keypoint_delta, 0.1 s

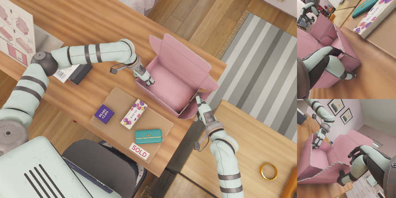R 204 850 201, -17 82 55, -24 -58 78, 31, tips 13 9 91, 13 70 92, 5 36 62. L -2 960 336, 0 100 4, -84 -2 54, 46, tips 13 -10 104, 18 -68 105, 3 -69 105. Base. Camera 976, 2 97 25, 100 -2 0

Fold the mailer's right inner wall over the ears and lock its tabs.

R501502500500501500500501500t500500500i500500500m500500500 L502508498492499507502502500t500500500i501488500m500500500 B500500500
